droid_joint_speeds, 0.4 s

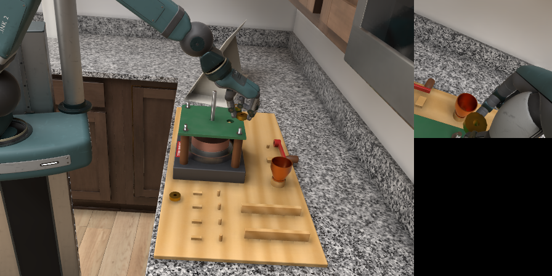R joints -77 18 106 16 25, 166 577 1132, -23 15 -96, 54 84 0, 12, tips 15 28 124, 15 65 126, 7 45 62. Torso joints 700. Base. Camera 980 180 1556, -82 31 -49, 31 95 8

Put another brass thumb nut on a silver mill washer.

[-0.02, 0.04, 0.03, -0.07, 0.01, 1.00, 0.000, 0.000, 0.000, 0.000, 0.000, 0.000, 0.000, 0.000, 0.000, 0.000, 0.000, 0.000, 0.000]
